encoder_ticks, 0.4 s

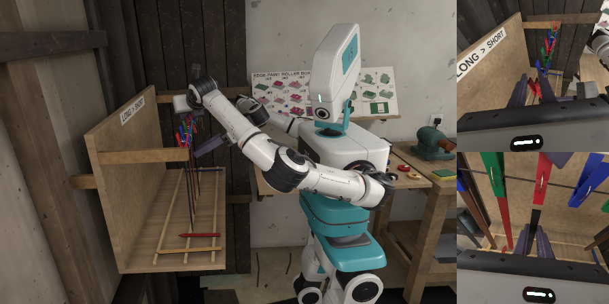R joints 113 27 -82 119 -124 102 90, 526 -85 1246, 86 -8 -50, -9 -100 0, 17. L joints 114 18 -73 64 -56 63 -20, 549 -93 1388, 23 -85 -48, -96 -27 2, 27. Torso joints 400. Base. Camera 499 900 1658, -8 -92 -39, -99 11 -5
3329,2351,1117,3400,640,3205,3075,17,3348,2251,1214,2775,1412,2768,1823,27,400,0,0,2048

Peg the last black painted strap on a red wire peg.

3331,2348,1119,3395,643,3206,3073,0,3350,2249,1212,2772,1407,2775,1813,12,400,0,0,2048
